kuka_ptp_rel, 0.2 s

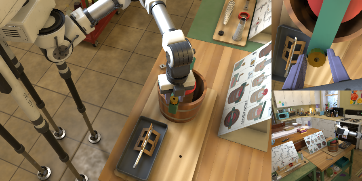R joints -45 108 87 110 72 86 6, 688 -97 222, 0 -1 -100, 95 32 0, 37. Torso joints 682. Camera 687 -621 987, -15 57 -81, 98 18 -5

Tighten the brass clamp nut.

PTP_REL {A1 0.12, A2 0.23, A3 0.29, A4 0.04, A5 0.02, A6 -0.19, A7 -23.97}
SET_torso({t1 0.9})
